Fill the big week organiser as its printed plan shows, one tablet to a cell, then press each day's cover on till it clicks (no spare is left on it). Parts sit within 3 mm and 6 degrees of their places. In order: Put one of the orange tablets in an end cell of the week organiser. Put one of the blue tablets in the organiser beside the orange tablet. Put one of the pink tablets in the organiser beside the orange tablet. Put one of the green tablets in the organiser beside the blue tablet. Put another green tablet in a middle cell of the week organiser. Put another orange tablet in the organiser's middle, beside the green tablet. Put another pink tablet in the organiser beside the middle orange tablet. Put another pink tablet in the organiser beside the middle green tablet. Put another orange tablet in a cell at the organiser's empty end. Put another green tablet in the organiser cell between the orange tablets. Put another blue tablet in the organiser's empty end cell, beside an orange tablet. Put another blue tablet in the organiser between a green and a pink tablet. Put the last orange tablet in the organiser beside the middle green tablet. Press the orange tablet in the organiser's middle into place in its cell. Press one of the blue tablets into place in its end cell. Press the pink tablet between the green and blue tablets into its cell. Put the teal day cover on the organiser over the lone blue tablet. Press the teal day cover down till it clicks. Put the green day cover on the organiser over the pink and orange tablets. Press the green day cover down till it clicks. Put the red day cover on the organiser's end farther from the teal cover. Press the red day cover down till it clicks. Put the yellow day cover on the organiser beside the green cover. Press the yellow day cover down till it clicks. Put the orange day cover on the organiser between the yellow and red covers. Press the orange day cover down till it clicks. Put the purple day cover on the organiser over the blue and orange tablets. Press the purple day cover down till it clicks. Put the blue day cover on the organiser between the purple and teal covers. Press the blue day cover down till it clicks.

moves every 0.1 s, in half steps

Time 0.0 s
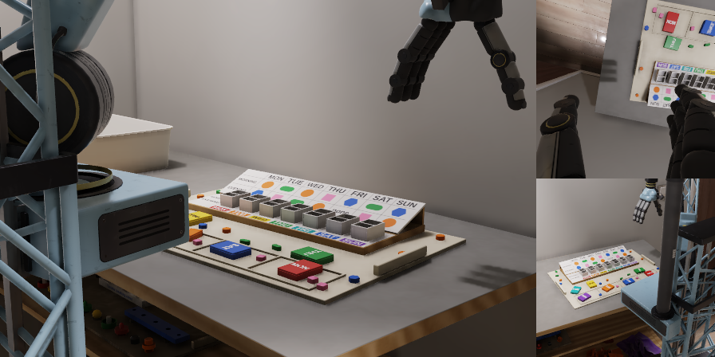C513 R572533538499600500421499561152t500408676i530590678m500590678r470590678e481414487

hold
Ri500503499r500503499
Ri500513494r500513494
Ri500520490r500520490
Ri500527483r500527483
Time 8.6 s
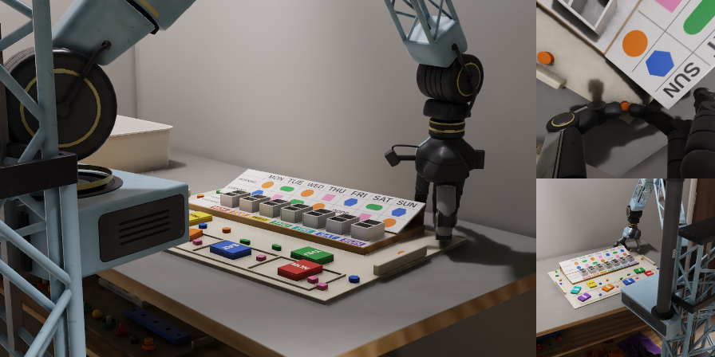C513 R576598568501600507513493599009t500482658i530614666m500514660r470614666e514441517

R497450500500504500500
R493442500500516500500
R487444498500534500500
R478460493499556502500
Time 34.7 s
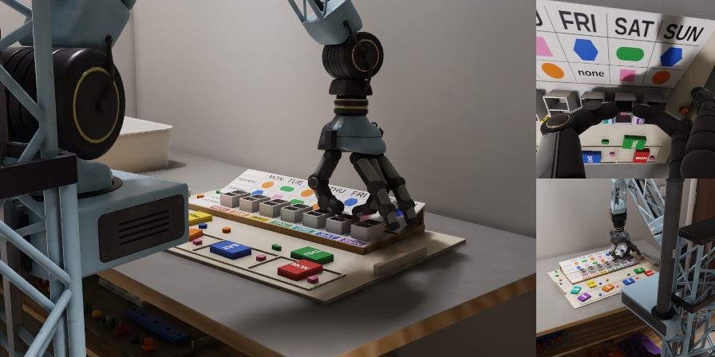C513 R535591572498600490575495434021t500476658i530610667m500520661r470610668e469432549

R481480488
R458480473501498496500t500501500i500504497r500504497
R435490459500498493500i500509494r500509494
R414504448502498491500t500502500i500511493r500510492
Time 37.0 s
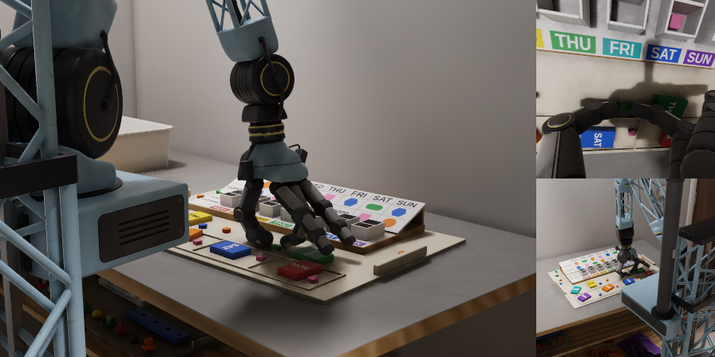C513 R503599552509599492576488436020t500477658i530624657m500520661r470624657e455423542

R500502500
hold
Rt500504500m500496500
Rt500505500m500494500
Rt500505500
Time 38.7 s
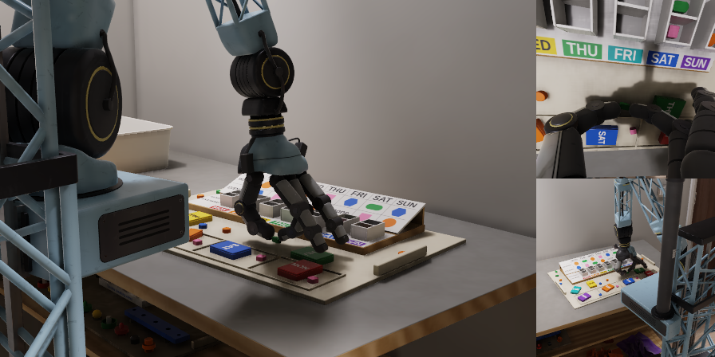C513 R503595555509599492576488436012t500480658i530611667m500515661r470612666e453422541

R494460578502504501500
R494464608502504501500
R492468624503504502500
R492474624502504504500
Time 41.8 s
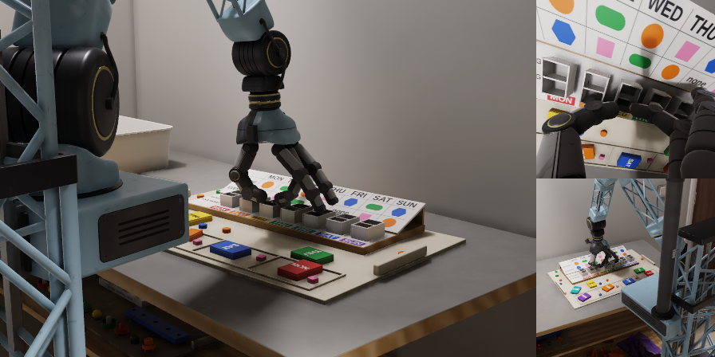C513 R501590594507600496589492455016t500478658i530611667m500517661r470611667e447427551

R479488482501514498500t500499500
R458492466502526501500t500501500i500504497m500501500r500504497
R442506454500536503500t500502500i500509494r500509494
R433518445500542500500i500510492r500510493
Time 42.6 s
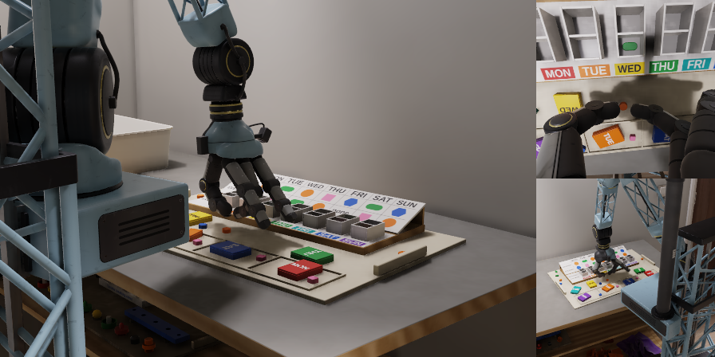C513 R484593580505600495565493425015t500479658i530623659m500518660r470623658e436424546

R487508490i500503497
R495506496500502500500i500503497
R498502499i500505496
Ri500503497
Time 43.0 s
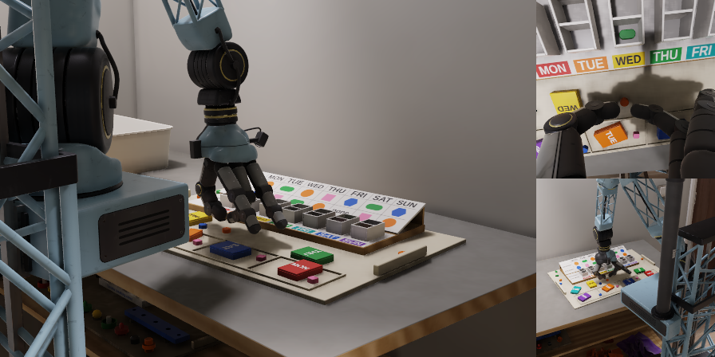C513 R481595578505600495561493421015t500479658i530620661m500518660r470625657e435424546

hold
Ri500505496
Ri500505496
hold
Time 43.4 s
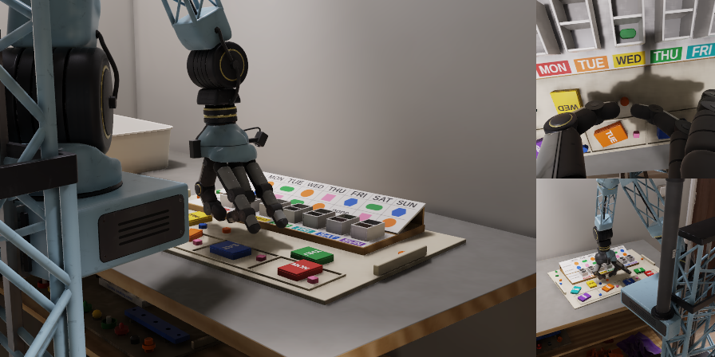C513 R481595578505600495561493421015t500479658i530623659m500518660r470625657e435424546

hold
R500512500
R500522500
R500524500499502502500
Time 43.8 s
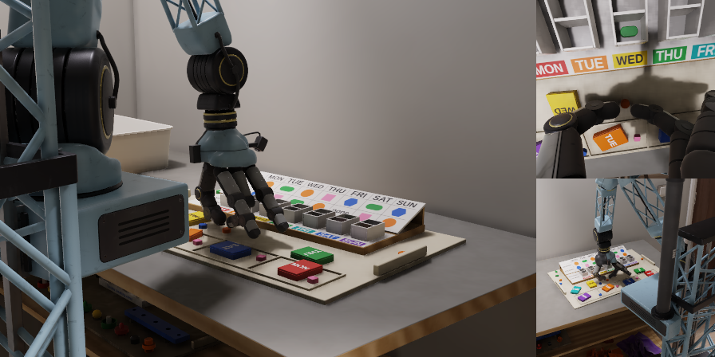C513 R481598578505600494561493421015t500479658i530624657m500518660r470625657e436425548

R502514501
R503506500
hold
hold
R498500499t500502499m500499500
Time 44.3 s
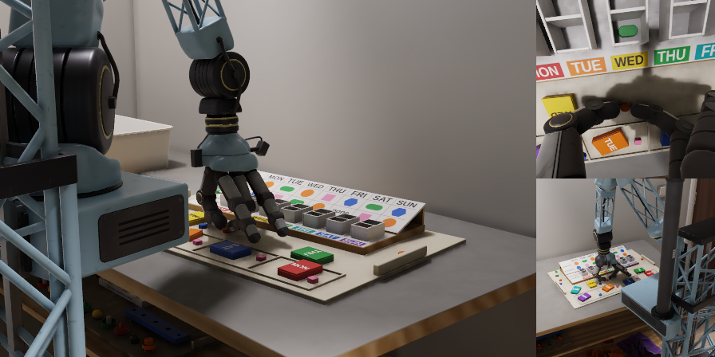C513 R481599578504600494560493421015t500479658i530624657m500518660r470625657e437426550

Rt500505499m500495500
hold
Rt500504500m500495500
Rt500499500m500499500
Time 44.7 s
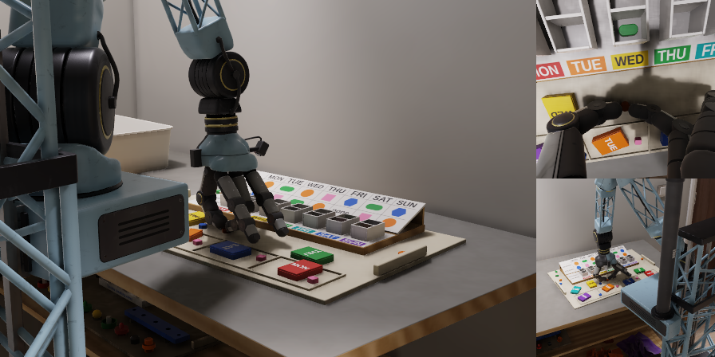C513 R481599578504600494560493421009t500482658i530624657m500514661r470625657e437426550

Rt500500499i500498502m500497498r500498502
Ri500496504r500496504
Rt500502499i500495505m500497499r500494505
Ri500495504r500495504
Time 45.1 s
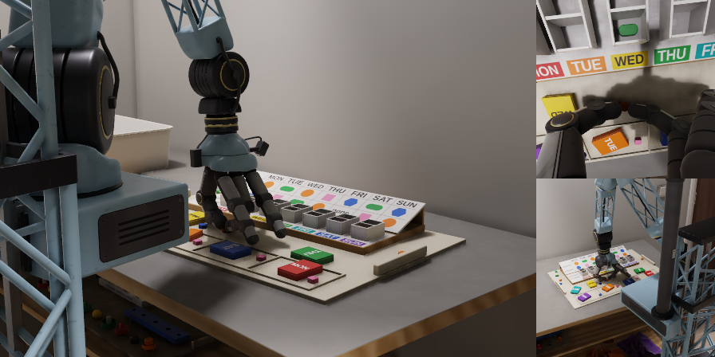C513 R481599578504600494560493421009t500482658i530621660m500514660r470621661e437426550

Ri500496503r500496503
Rr500495503
Ri500501499r500495504
R503492502r500495504
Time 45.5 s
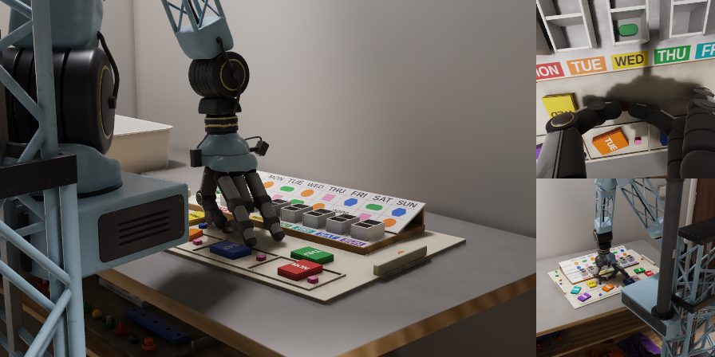C513 R481599578504600494560493421009t500482658i530613667m500514660r470614665e437426550

R508480506500504500500
R520466517502514501500r500499501
R536456532502528501500
R556452549502540501500m500497498r500502499
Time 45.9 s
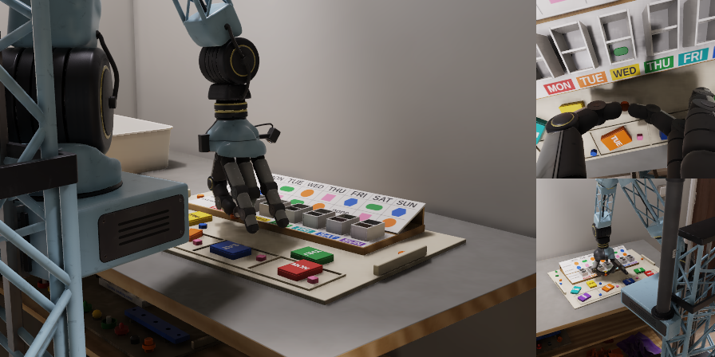C513 R486592582503600495550494413009t500482658i530613667m500514660r470613667e436425548

R570454560502550501500r500503498
R577464565502554501500r500503497
R575476563503554500500
R562494554503544500500
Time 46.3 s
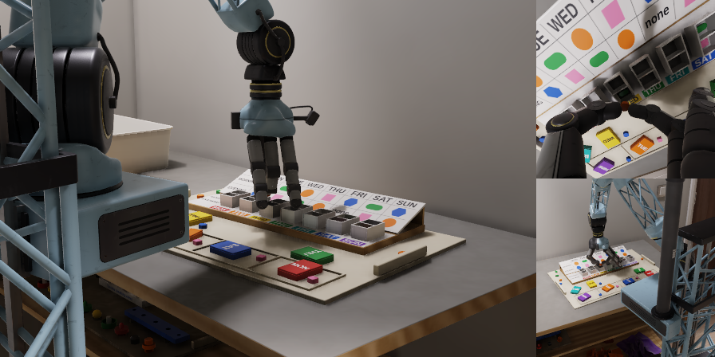C513 R501585595500600495515495401009t500482658i530613667m500514660r470615665e436429553

R544510538503532500500r500496502
R527520520503518500500
R511518508501508498500
R503512502
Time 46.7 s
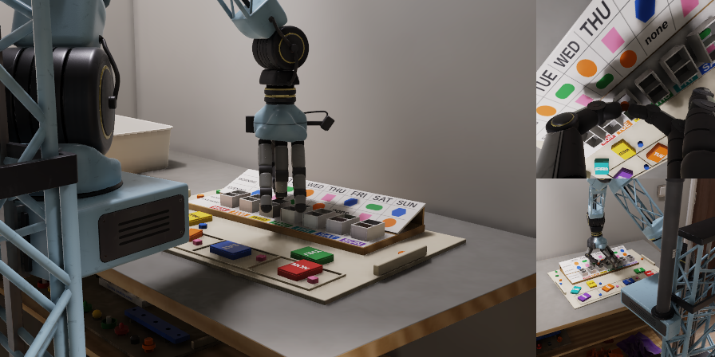C513 R505588599500600496504496400009t500482658i530613667m500514660r470611667e439434560

hold
hold
hold
hold
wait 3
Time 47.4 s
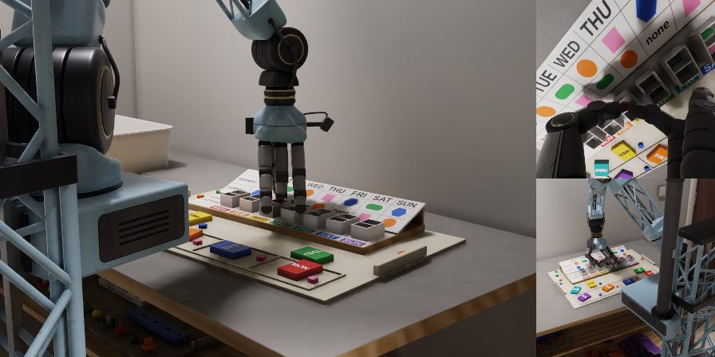C513 R505589599500600496504496400009t500482658i530613667m500514660r470611667e439434560

R498506499
R500512497i500503498m500498499r500499501
Rt500501500i500501499m500499500r500500501
Rt500499500i500501500m500501500r500501500
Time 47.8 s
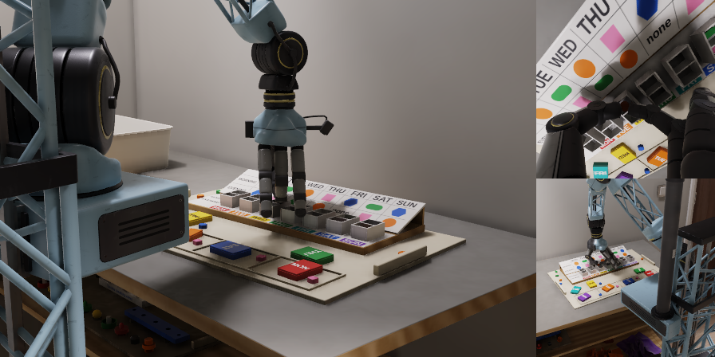C513 R505591599500600496504496400009t500482658i530612667m500514660r470612667e439435561

Rr500500499
Rt500498500i500501499m500502500
Rt500497500i500506496m500504500r500506496
R500500500t500498500i500509493r500509494
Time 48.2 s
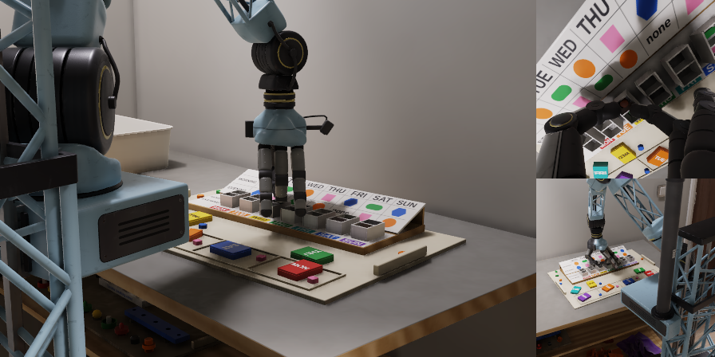C513 R505590599500600496504496400014t500480658i530616665m500517660r470615664e439435561

Rt500499500r500508494
Ri500506495r500506495
Rr500505496
Ri500502498
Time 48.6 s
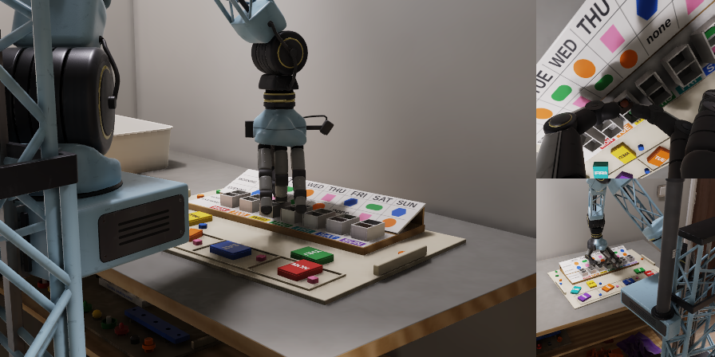C513 R505591599500600496504496400016t500479658i530623659m500518660r470622659e439435561

Ri500501499r500502498
Ri500501499
Ri500503497
R500494493500502500500
R498484479500504503500
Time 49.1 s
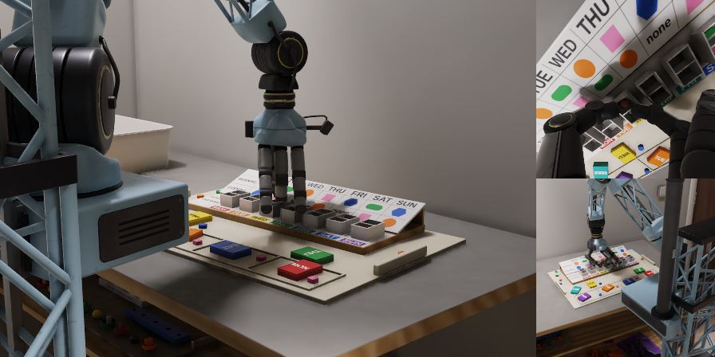C513 R505591599500600496504496400016t500479658i530622660m500518660r470624657e439434561

R493478452500508503500i500504496
R490484423499512504500
R486496392498518503500r500501500
R486504372498522506500i500505496
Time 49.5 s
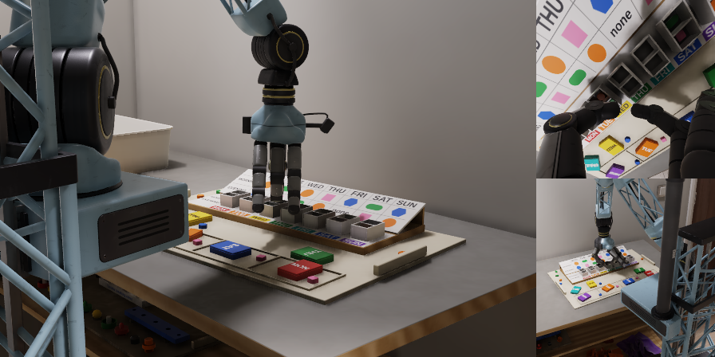C513 R503587584498600496496496400016t500479658i530622660m500518660r470625657e440428553

R481510361498522506500
R482516357497522508500i500503498
R482520364497522508500
R483520375498520506500
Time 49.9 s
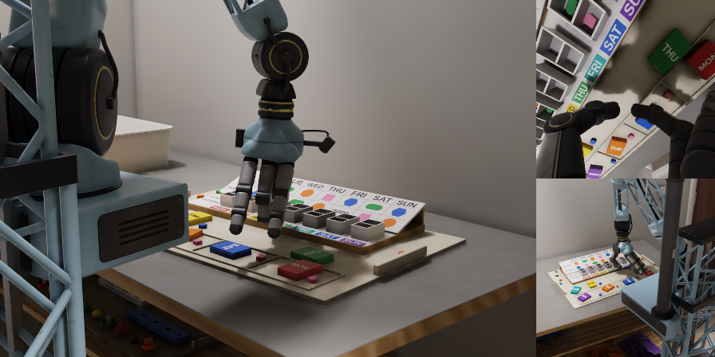C513 R500590557493600496480495402016t500479658i530625656m500518660r470625657e446422543

R485518396498516503500
R490518420498512503500
R494516448498508503500
R499514472498506503500
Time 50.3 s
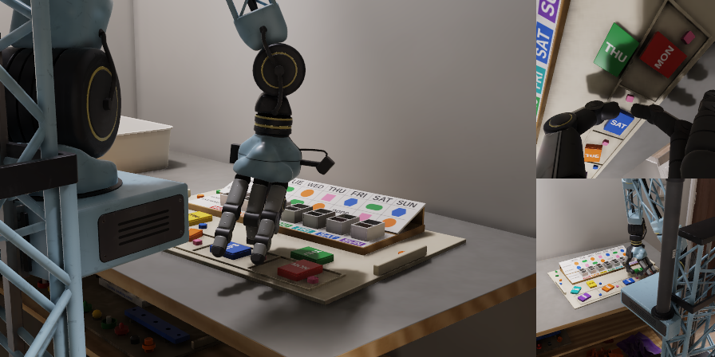C513 R497594540490599497471494404016t500479658i530624658m500518660r470625657e453421538

R500510487
hold
hold
hold
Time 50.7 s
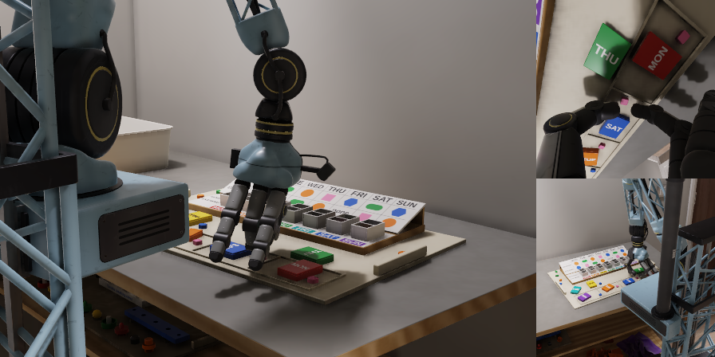C513 R497595538489599496470493405016t500479658i530624658m500518660r470625657e455422539

hold
R500500500
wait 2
R500510500500502500500
R502520501501504498500
R502524501
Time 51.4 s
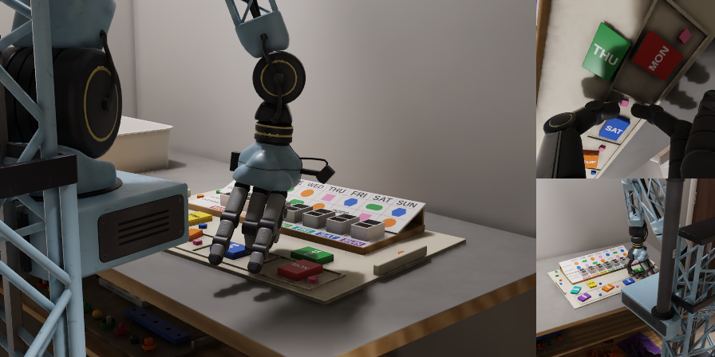C513 R497596538489599496469493405016t500479658i530624658m500518660r470625657e456423541

R500516500500502500500
hold
R500502500
hold
Rt500504500i500501499m500496500
